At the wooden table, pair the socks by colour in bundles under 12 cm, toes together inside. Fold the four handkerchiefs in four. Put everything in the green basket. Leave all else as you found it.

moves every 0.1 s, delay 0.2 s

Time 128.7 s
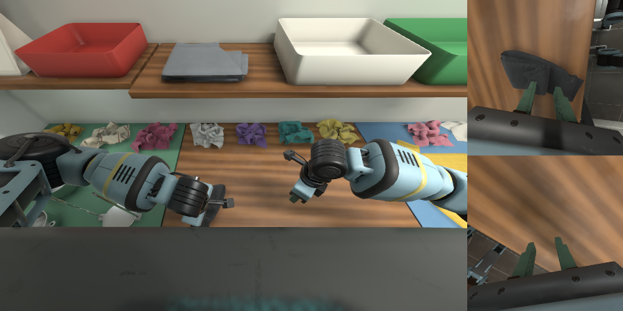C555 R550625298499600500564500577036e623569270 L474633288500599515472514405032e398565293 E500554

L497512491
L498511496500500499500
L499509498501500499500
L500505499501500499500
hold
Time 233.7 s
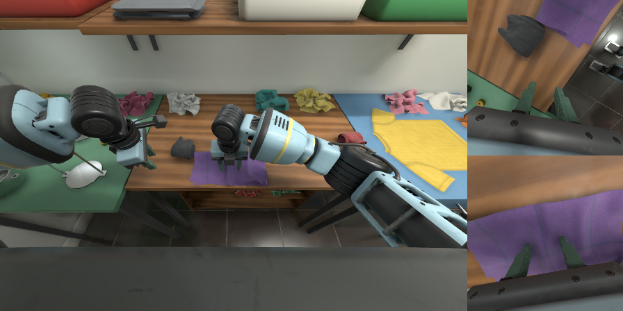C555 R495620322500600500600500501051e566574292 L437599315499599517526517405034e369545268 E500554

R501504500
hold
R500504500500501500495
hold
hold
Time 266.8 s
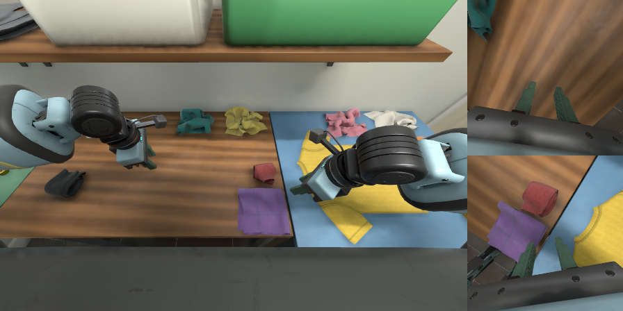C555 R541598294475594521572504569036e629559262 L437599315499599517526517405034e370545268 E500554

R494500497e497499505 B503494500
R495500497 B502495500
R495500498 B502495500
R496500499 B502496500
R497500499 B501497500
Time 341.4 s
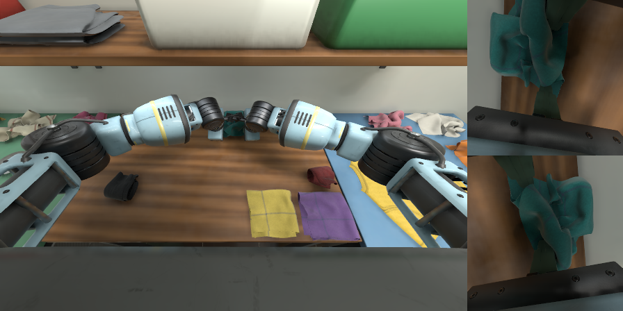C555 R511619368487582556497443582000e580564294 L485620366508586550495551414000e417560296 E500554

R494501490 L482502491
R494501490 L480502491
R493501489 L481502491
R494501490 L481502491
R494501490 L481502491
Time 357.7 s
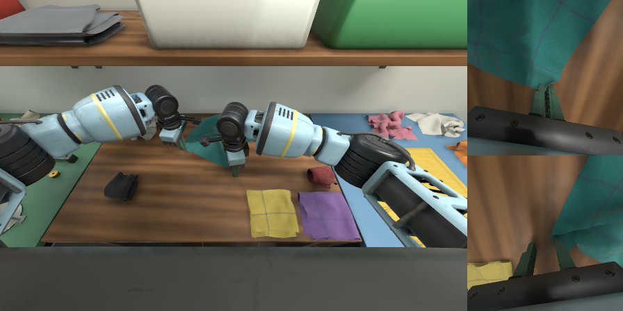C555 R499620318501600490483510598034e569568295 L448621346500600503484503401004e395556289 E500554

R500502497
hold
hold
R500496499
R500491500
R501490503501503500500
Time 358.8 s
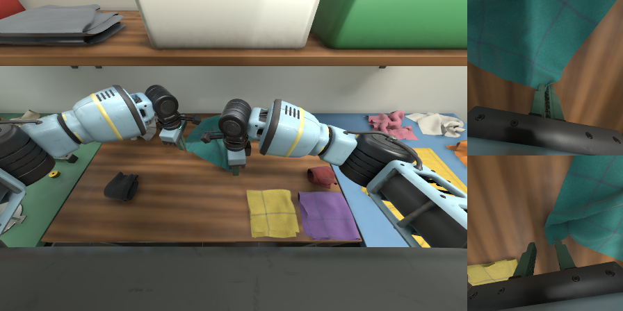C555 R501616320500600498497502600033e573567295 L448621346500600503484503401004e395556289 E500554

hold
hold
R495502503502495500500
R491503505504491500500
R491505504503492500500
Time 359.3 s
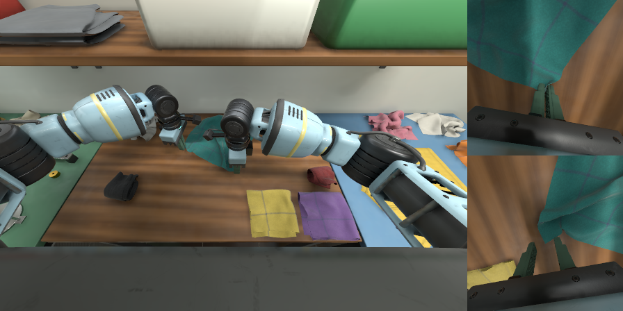C555 R500616321500600500497500600033e572567295 L448621346500600503484503401004e395556289 E500554

R494506503502495500500
R498508501501497500500
R500509500
R500506500
R500502501
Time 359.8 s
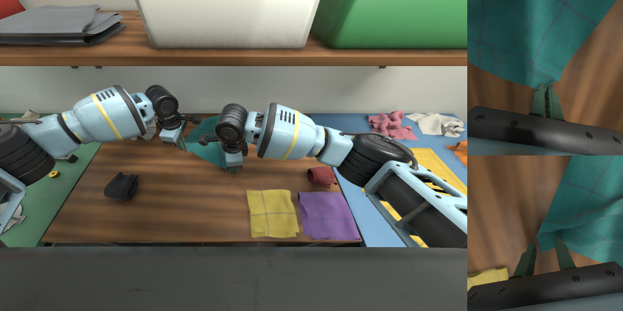C555 R497619322500600504488496599033e570568295 L448621346500600503484503401004e395556289 E500554

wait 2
R500501500
R500502500
R500503500
R500503500
R500503500
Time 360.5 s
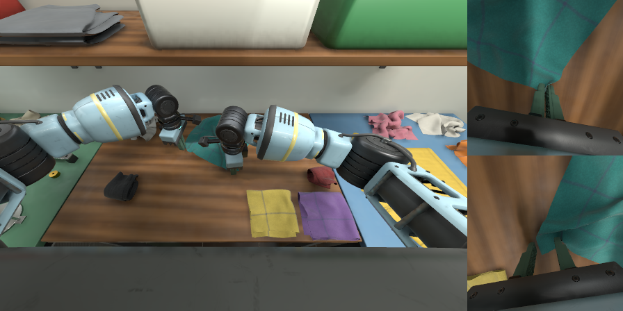C555 R497620322500600504488496599033e570568295 L448621346500600503484503401004e395556289 E500554

hold
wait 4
R500503501500500500495
R500503502
R500503504501501500493
R500503505
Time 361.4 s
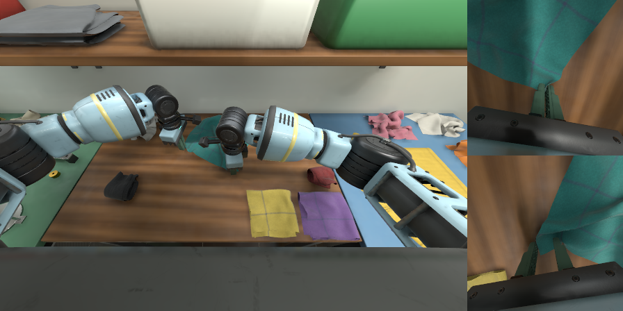C555 R497621322500600503488497599029e570568295 L448621346500600503484503401004e395556289 E500554

R499503505501500500494
R499503506
R500502504500500500495
R500502504
R500503503
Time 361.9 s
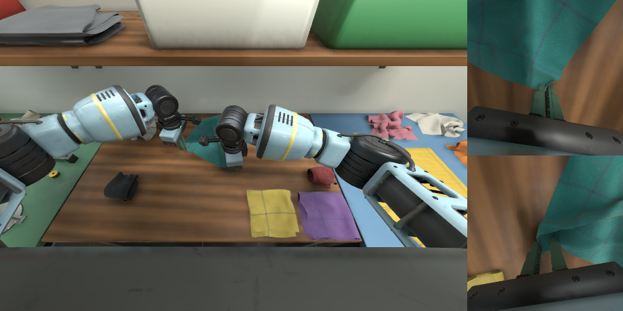C555 R497621324499600504488496599013e570568295 L448621346500600503484503401004e395556289 E500554

hold
R500503502500500500493
R500502501500500500493
R500503500500500500495
R500503501500500500495
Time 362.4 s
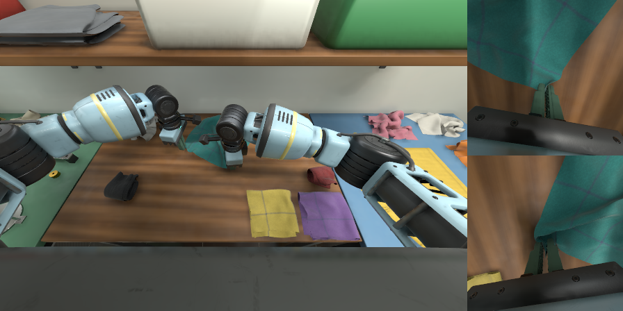C555 R497621324499600504488496599009e569568295 L448621346500600503484503401004e395556289 E500554

hold
R500503500
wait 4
R500502500 L499502500
hold
R500501500 L500501500
R500500500 L500499500
R500498500 L500498501500500500495
R500497500 L500497501
hold
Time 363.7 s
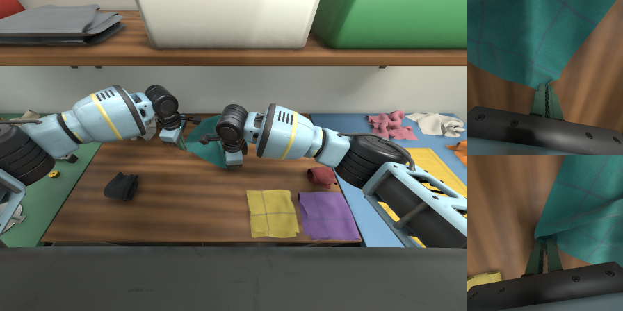C555 R497620324499600504488496599008e570568295 L448621346500600503484503401002e395556289 E500554

hold
hold
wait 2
R499498501502502501500 L500497497502497499500
R499494502504504501500 L500494493504495498500
R499491502506506502500 L500491490506493498500
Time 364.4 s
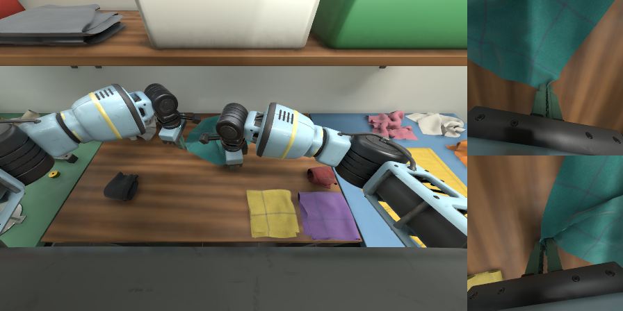C555 R497620324499600504489496599008e570568295 L448620346501600503484503401001e394555288 E500554

R499489503508507503500 L500489487508491497500
R499487503509506503500 L500487486509492496500
R499485503509505503500 L500485485510494497500
R499485503510503503500 L500485485511496497500
R499485503511501503500 L499485485511498497500
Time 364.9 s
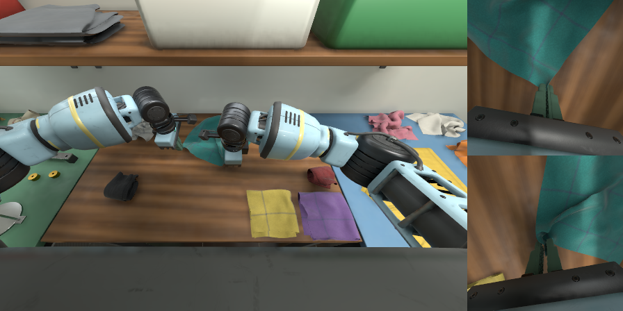C555 R497614326496598518500482598008e573566295 L448614340505598518499518402001e384554281 E500554

R499485503511501502500 L499485485511499498500
R499485503511501502500 L499485486511499498500
R499486502510501502500 L499486487510499498500
R499487502509500501500 L499488489508500499500
R499490502507500501500 L499491492506500499500
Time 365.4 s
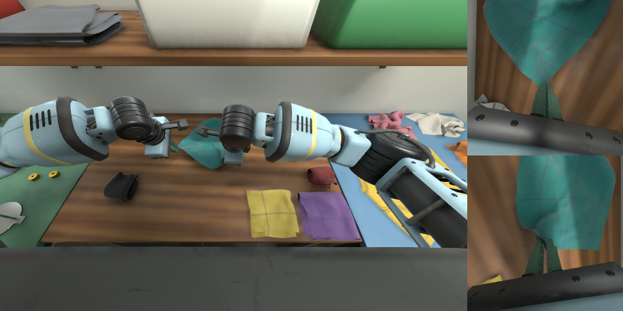C555 R496605327492592538504462592007e576564295 L448605331508592539504539408001e374552273 E500554

R500494501504500501500 L499494494504500499500
R500498501502500500500 L500497497
L501499500501500500500
hold
hold
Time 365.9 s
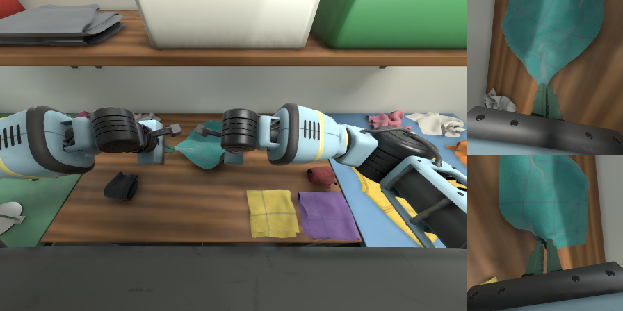C555 R496601328491588547505454588007e577563295 L448601328510588546504546411001e372552270 E500554

hold
R502494499504501500500 L501494499504499500500
R505486498509501500500 L504487498509499500500e498495499
R509478497513501500500 L507479497513499500500
R511473498515502500500e510487501 L508474498515498500500
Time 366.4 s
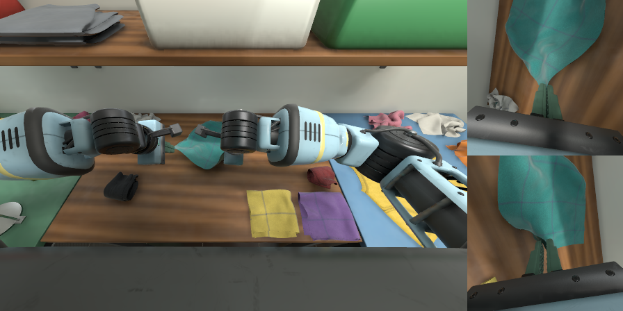C555 R497598327491585552506448585007e578562295 L448599328509585553505552415001e371551270 E500554

R513469500517502500500e510485501 L510469500517498500500
R514467501517502500500e510485501 L512467501517498501500
R514469501515502500500e509486501 L512469502515498501500
R512472502513501500500 L511472502513499500500
R509479502509501499500 L508479502509499500500
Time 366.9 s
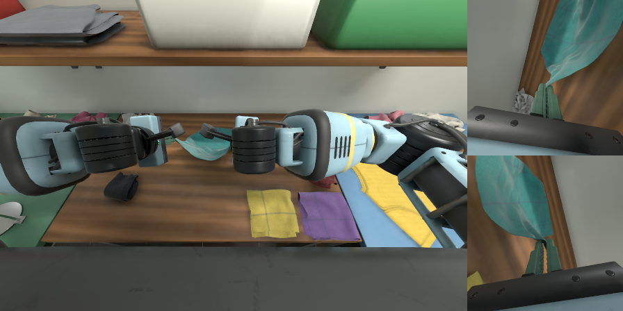C555 R504582327493565576509425565007e583555296 L454582327506565575508575434001e374549273 E500554

R506485501506501500500 L506485501506499500500
R503493500 L503492501503500500500
R501497500501500500500
hold
hold
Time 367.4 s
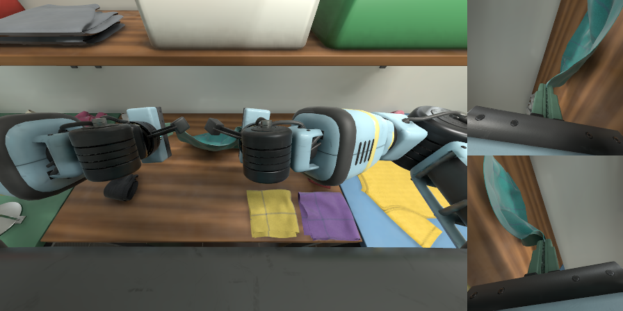C555 R507575328494557582509419557002e586552296 L457575328506557582508581442001e376549276 E500554

hold
hold
hold
hold
hold
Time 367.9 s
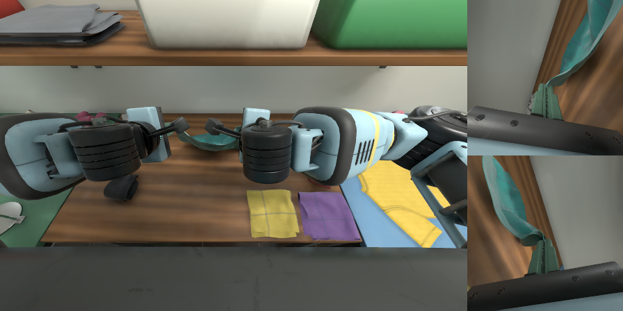C555 R507575328494557582509419557002e586552296 L457575328506557582508581442001e376549276 E500554

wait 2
B497501500
B488505500
B475512500
B463518500
B453522500
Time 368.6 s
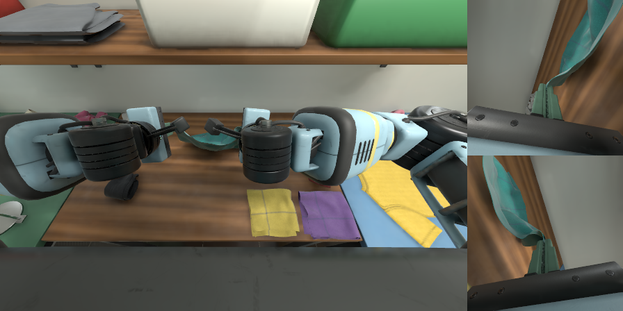C555 R507575327494557582509419558002e584551293 L456575328506558581508581442001e375548273 E500554

L499499497 B449523500
R500500500 B449524500
B454522500
B462518500
B473513500
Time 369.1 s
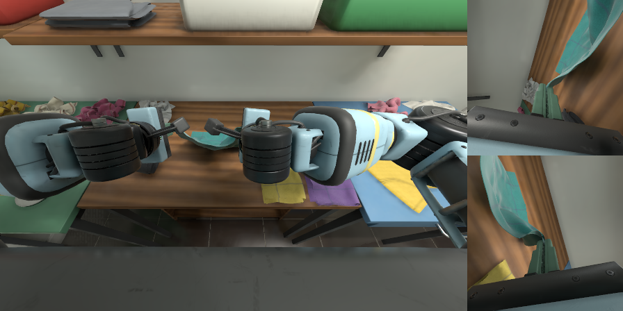C555 R507575328494557582509418557002e584552294 L457575328506557582508581442001e375549274 E500554

L502501502500500500500 B486506500
hold
hold
hold
hold
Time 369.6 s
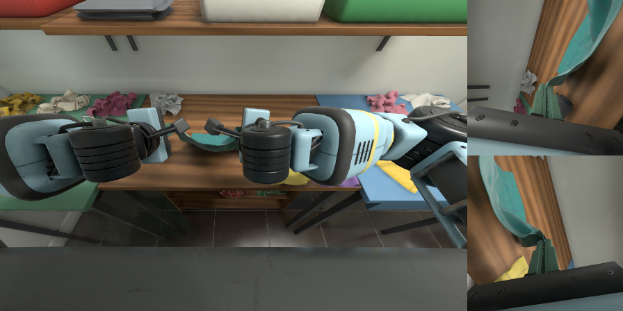C555 R507575328494557582509418557002e586552296 L457575328506557582508581443001e376549276 E500554

L499499499
hold
hold
hold
hold
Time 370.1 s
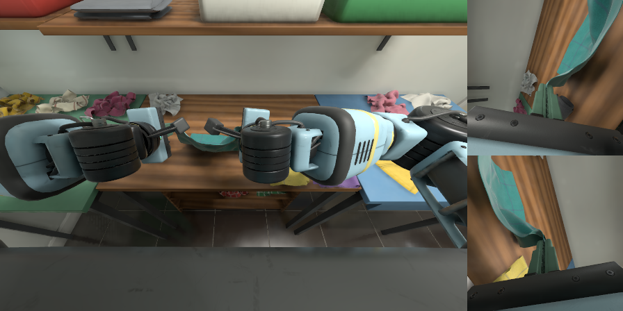C555 R507575328494557582509419557002e585552296 L457575328506557582508581442001e376549276 E500554

hold
hold
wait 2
R501495499498500500500 L501495499498500500500
R503489498497500500500 L502489498497500500500
R505483497495499500500 L503483497495501500500
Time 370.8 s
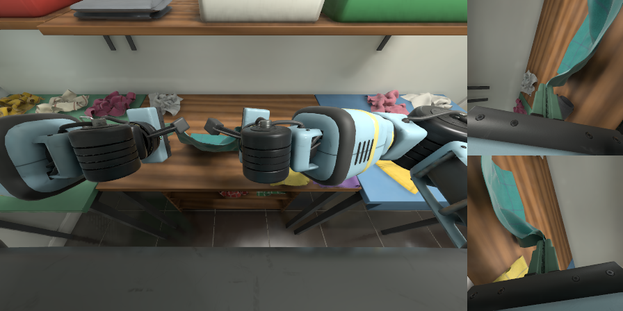C555 R507575328494557582509419558002e586551296 L457575328506558581508581442001e376548276 E500554

R507479496493499500500 L503479496493501500500
R508476495492499500500e507480500 L503476495492501500500
R509476494491499500500e510467498 L504475494492501500500
R510476492491499500500e512462496 L505475492492501500500
R511475491492500500500e512467495 L505475491491501500500
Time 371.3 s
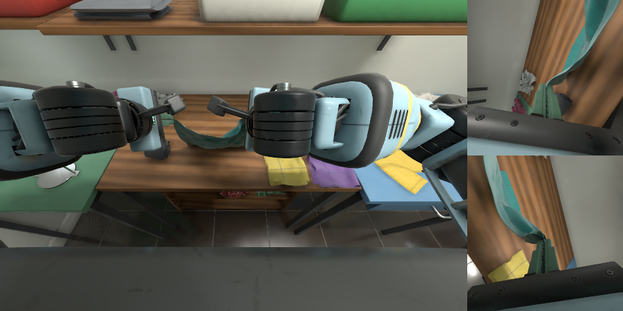C555 R510564325493567574508426567002e589541295 L458564325507567574507574433001e378540278 E500554

R511479491492500500500e511473494 L504479490491501500500
R510481492493499500500e511474492 L504481491493501499500e506484503
R507487493494499500500e508483494 L503488493495500500500
R505490495496500500500e505489497 L502491495497500500500
R503497497e502497499 L500497498
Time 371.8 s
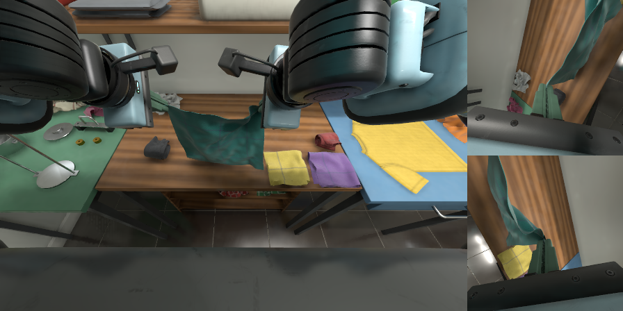C555 R516552321492577564507437577002e595526292 L460552321509577563506563423001e382531281 E500554

hold
hold
L500500500
hold
hold
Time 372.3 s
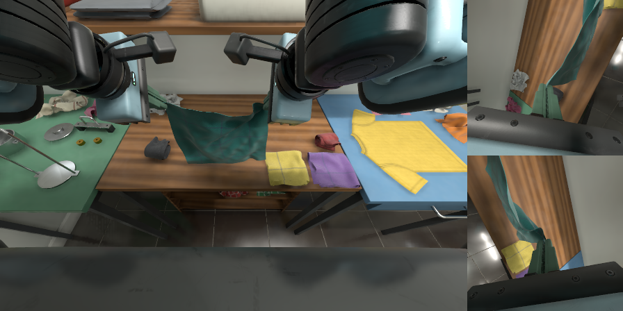C555 R517551319492578562507439579002e596525291 L461551320508578562506561421001e382530281 E500554

R500500501
R500500502
hold
hold
hold
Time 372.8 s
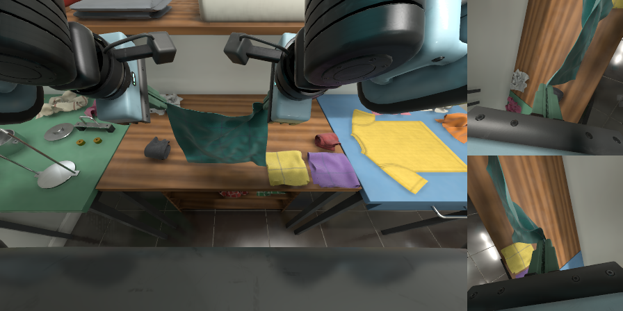C555 R517551320492578562507439579002e596525291 L461551320508578562506561421001e382530281 E500554

hold
hold
hold
hold
hold
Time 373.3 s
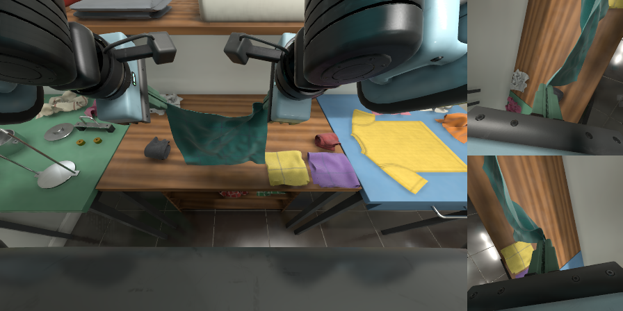C555 R517551320492578562507439579002e596525291 L461551320508578562506561421001e382531281 E500554

hold
hold
hold
hold
hold
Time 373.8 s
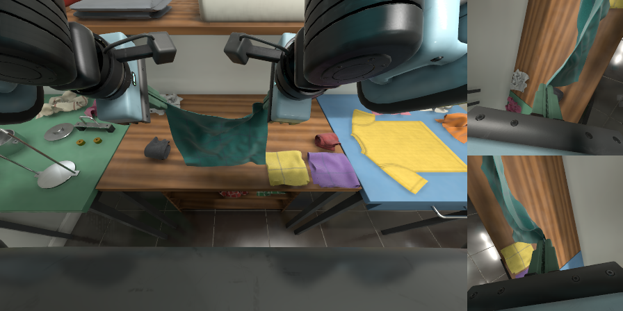C555 R517551320492578562507439579002e596525291 L461551320508578562506561421001e382531281 E500554

hold
hold
hold
hold
hold
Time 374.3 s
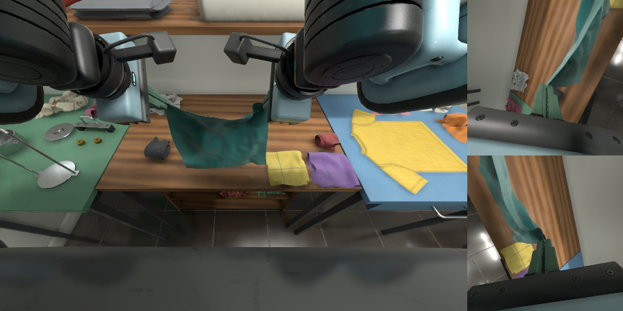C555 R517551320492578562507439579002e596525291 L461551320508578562506561421001e382531281 E500554

hold
hold
hold
R500500495497499500500 L500499495497500500500
R501499489494499500500 L499499490493501500500
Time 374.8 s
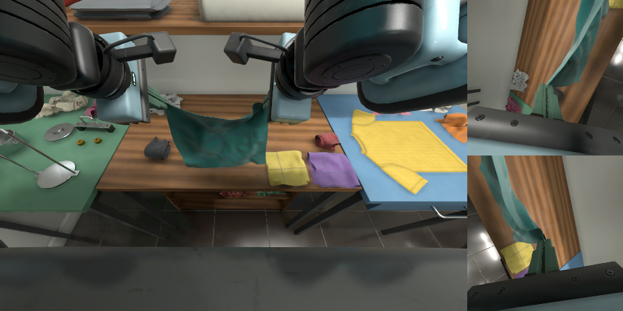C555 R517551320492578562507439579002e596525291 L461551320508578562506561421001e382531281 E500554

R502498483490499500500e503490497 L498498484490501500500e500498500
R503497479488499500500e505484494 L498498480488501500500e499496499
R503497478488499500500e504489496 L498498479488502500500e499492499
R502498480488499500500e502495498 L498497481489501500500e497489497
R501498485491499500500 L498497485491501500500e497489495
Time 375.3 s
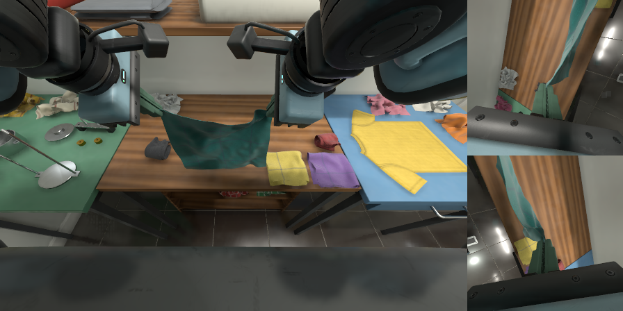C555 R518550311491588547505453588002e597521290 L460550311509588546504546411001e382528281 E500554

R501499489494500500500 L498499489493501500500e497490495
R501500494496500500500 L499500494
hold
hold
hold
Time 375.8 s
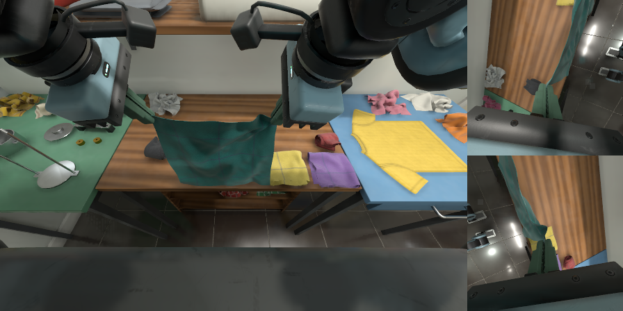C555 R519549305491592537504463593002e597520290 L459549306510592537503537407001e381524279 E500554

hold
hold
hold
hold
hold
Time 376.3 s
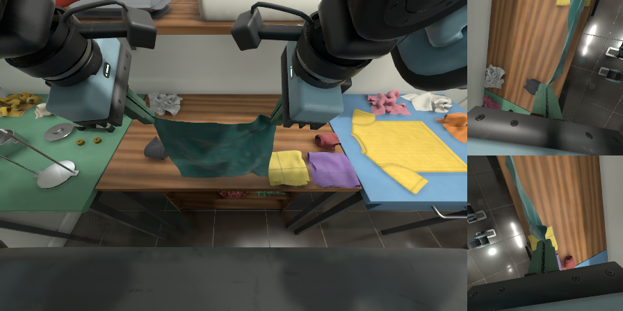C555 R519549306491592537504463593002e597520290 L459549306510592537503537407001e381524279 E500554

hold
hold
hold
hold
hold
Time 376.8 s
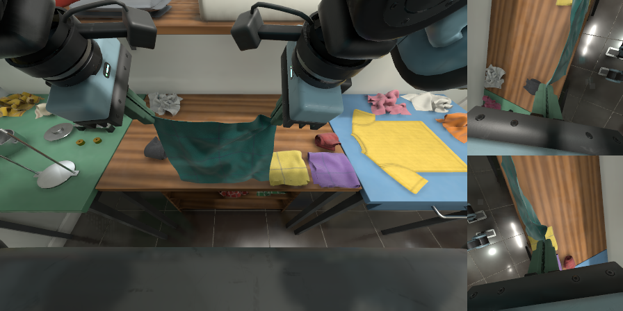C555 R519549306491592537504463593002e597520290 L459549306510592537503537407001e381524279 E500554

hold
hold
hold
hold
hold
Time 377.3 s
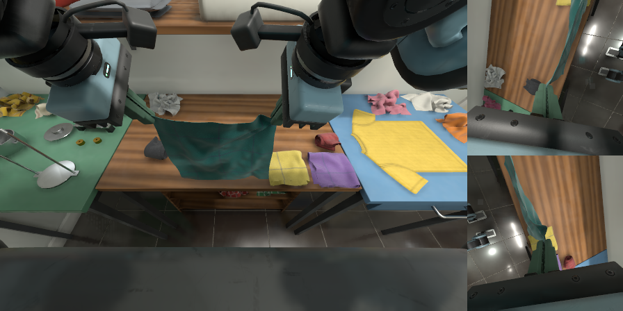C555 R519549306491592537504463593002e597520290 L459549306510592537503537407001e381524279 E500554

hold
hold
hold
hold
hold
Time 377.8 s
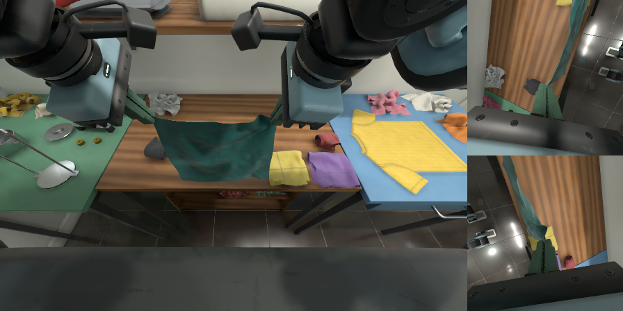C555 R519549306491592537504463593002e597520290 L459549306510592537503537407001e381524279 E500554

hold
hold
hold
hold
hold
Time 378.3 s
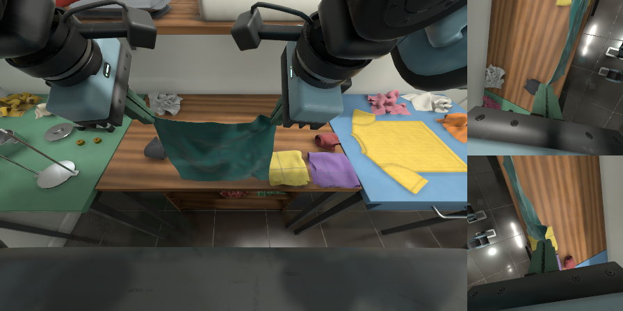C555 R519549306491592537504463593002e597520290 L459549306510592537503537407001e381524279 E500554

hold
R500501493498500500500 L500502493497500499500
R500503486495499500500e503493497 L500504486495500499500
R500507482494499500500e506490495 L499507482494500500500
R501510482494500501500e504495496 L499510482493500500500
R501516489494500500500 L499516489494500500500
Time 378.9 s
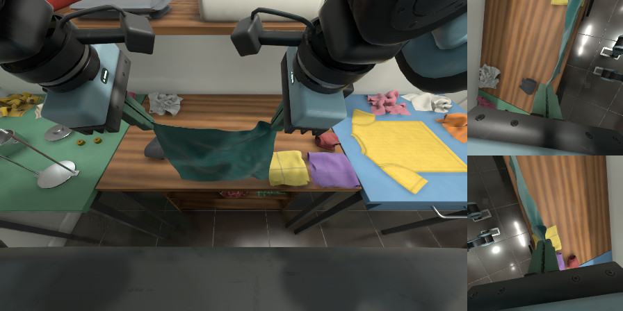C555 R519551301490594532503468595002e598518289 L459551301510594532503532405001e380525278 E500554

R500520497496499500500 L500520497496501500500
R500525500497499500500 L500525500497501500500
R501528500 L500528500498500500500
R500529500499500500500 L500529500498500500500
R500528500498500500500 L500528501
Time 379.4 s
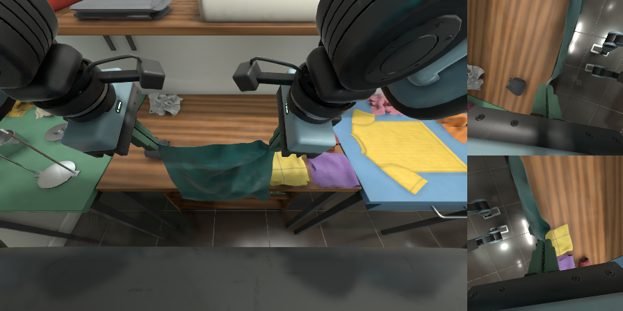C555 R519563298490596525503475597002e600524289 L459563298511596524503524403001e379531278 E500554

R500527500498500500500 L500528501499500500500
R500527501498500500500 L499527500498500500500
R500527501 L500527501
R500527502499500500500 L500526502499500500500
R500526503 L500526503
